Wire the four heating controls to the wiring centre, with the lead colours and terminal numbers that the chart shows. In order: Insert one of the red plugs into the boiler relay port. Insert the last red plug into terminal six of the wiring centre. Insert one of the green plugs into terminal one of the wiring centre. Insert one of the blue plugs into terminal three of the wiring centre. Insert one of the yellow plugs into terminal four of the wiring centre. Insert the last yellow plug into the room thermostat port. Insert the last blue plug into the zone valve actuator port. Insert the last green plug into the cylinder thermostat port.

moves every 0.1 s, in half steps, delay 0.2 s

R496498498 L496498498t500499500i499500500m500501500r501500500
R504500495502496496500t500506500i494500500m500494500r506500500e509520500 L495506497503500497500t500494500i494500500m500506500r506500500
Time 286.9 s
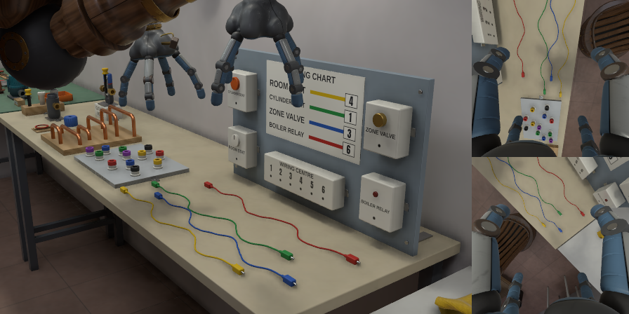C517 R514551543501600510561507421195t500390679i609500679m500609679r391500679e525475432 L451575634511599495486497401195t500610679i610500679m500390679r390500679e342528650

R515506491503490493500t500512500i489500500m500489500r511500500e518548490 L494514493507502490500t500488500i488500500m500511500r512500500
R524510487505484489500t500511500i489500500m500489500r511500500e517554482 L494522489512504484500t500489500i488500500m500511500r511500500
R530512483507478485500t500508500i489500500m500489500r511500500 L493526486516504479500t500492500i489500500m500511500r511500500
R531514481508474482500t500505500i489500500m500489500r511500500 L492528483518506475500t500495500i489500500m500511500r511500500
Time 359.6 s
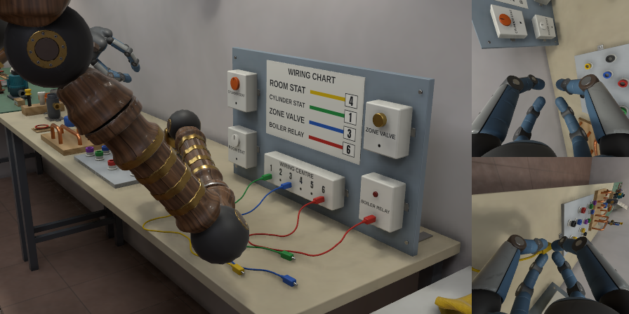C517 R449630637470565570547446570018t500479678i516500676m500517676r478501679e490614490 L419568701573565522476554419038t500529679i529500679m500472679r471500679e293576637

R556496455500538500500e448536454
R552498458500538500500
R550498459500538500500
R551498462500538500500
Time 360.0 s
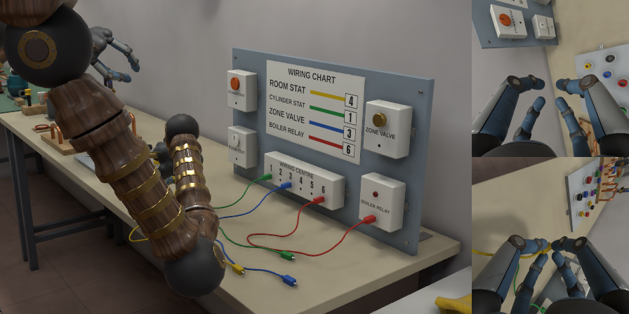C517 R462629628490565576564446555018t500479678i516500676m500517676r478501679e478623478 L419568701572565522476554419038t500529679i529500679m500472679r471500679e293576637

R550498464498538499500
R550498464499538497500e441520488
R550498464499538497500e445516490
R551500466500538500500e446514497
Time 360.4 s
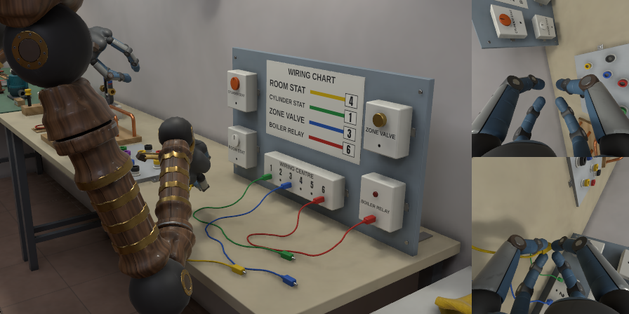C517 R473629620511564576576446535018t500479678i516500676m500517676r478501679e464629473 L419568701572565522476554419038t500529679i529500679m500472679r471500679e293576637

R550500468500538500500
R552502469500538500500
R554502470501538498500
R555502471499538497500
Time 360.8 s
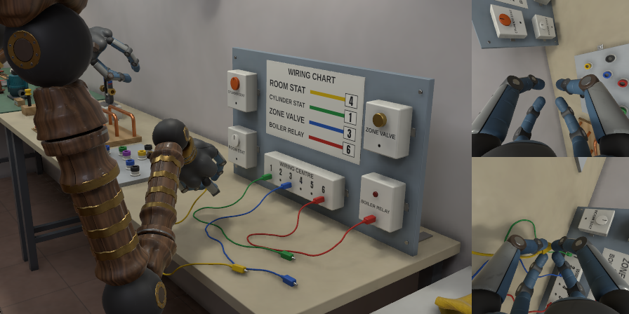C517 R486629614531564570583446513018t500479678i516500676m500517676r478501679e453631472 L419568701572565522476554419038t500529679i529500679m500472679r471500679e293576637

R556500473498538499500e450506528
R558504474500536500500e480502524
R559506477500536500500e529496513
R569504479501538498500e567488513
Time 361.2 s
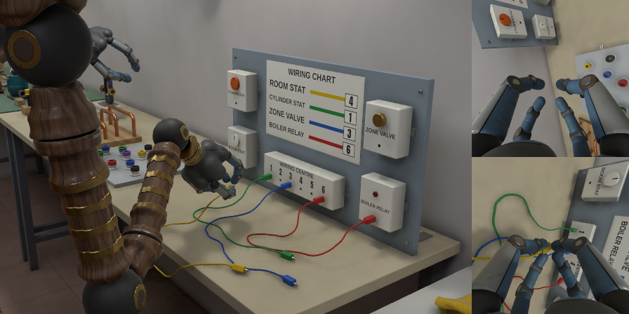C517 R499629608548564559584446490018t500479678i516500676m500517676r478501679e445632476 L419568701572565522476554419038t500529679i529500679m500472679r471500679e293576637

R575502486501536498500e582482518
R581504491501534498500e587476527
R583502501500532500500e586470533
R577502509500522500500e576470531
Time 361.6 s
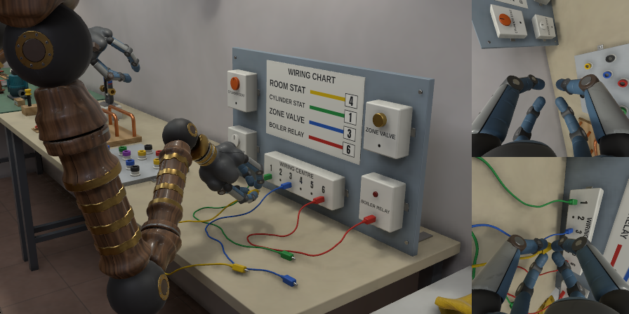C517 R516630605563564544577446467018t500479678i516500676m500517676r478501679e461629480 L419568701572565522476554419038t500529679i529500679m500472679r471500679e293576637

R566502515e560476523
R550502516e543482516
R535502514e534484513
R519500507
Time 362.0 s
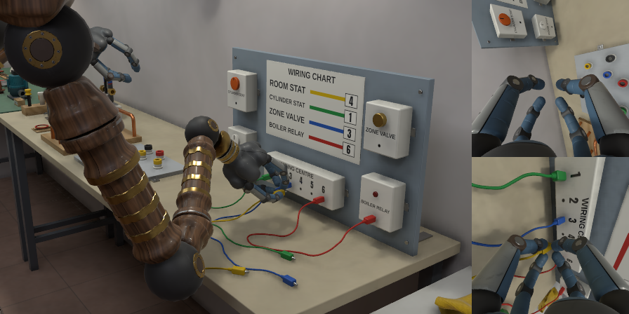C517 R531631608567564537574446460018t500479678i516500676m500517676r478501679e474624485 L419568701572565522476554419038t500529679i529500679m500472679r471500679e293576637

hold
hold
hold
R505502504
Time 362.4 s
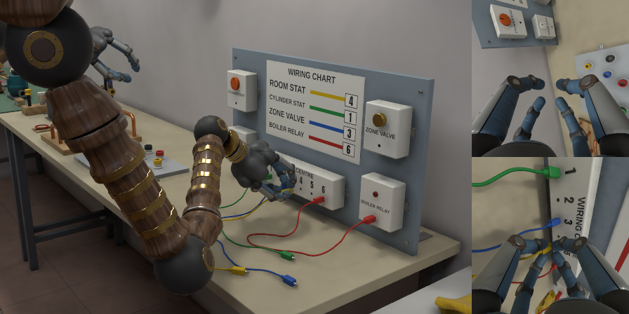C517 R533631610567564538574446460018t500479678i516500676m500517676r478501679e476623486 L419568701572565522476554419038t500529679i529500679m500472679r471500679e293576637

R515504511499502502500
R517504515
R517502515
R516500509
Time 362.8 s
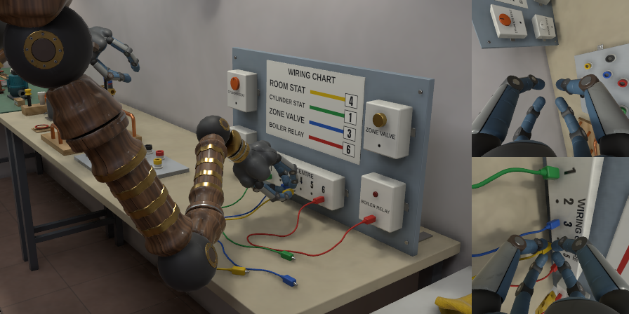C517 R536632612567565537574446460018t500479678i516500676m500517676r478501679e479621488 L419568701572565522476554419038t500529679i529500679m500472679r471500679e293576637

R513498506
R512498503
R509498504
hold
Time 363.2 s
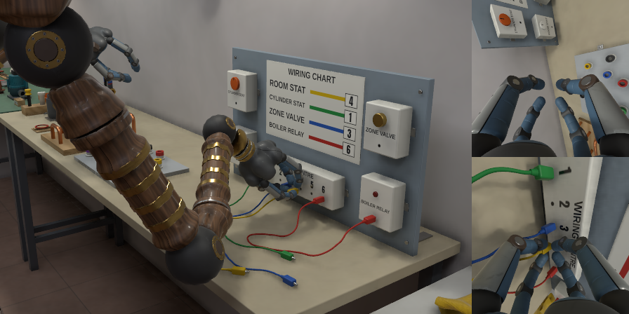C517 R539632614567565537574446460018t500479678i516500676m500517676r478501679e482619490 L419568701572565522476554419038t500529679i529500679m500472679r471500679e293576637

hold
hold
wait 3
R503500497t500508496i491500496m500491496r513497494
Rt500517490i479500487m500479487r526497485
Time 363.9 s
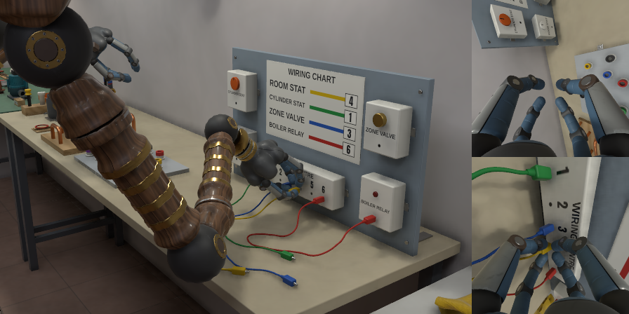C517 R540632615567565537574446460018t500479678i516500676m500517676r478501679e482619490 L419568701572565522476554419038t500529679i529500679m500472679r471500679e293576637

R504500500499498502500t500525483i469500477m500469477r537497474
R504500500t500522486i476502482m501476482r534494476
R506502501i480503485m503479485r532492478
R510506502t500523485i477503482m503476482r535492474
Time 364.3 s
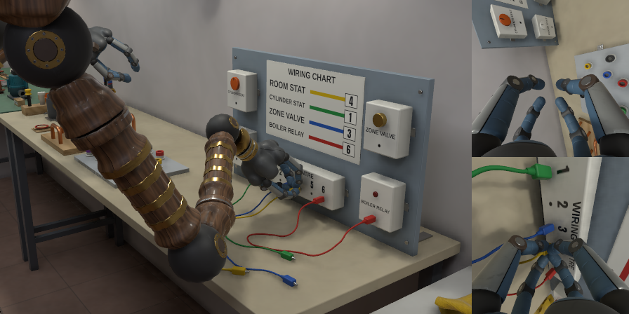C517 R540632615566565537575447461006t500483676i506497671m497508671r482504677e482619490 L419568701572565522476554419038t500529679i529500679m500472679r471500679e293576637

R510506502t500526482i475504479m504474479r538491470
R512506503e514492504
R514508504i474504479m504473479
R514508502r538491470
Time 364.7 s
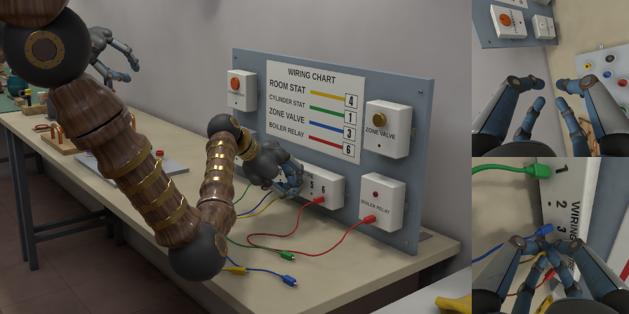C517 R541632615566565537575446461005t500482676i505497670m497507671r482504677e483618490 L418568701572565522476554419038t500529679i529500679m500472679r471500679e293576637

R513508501r538490470
R514510502
R516510503m503474478r539497469
hold
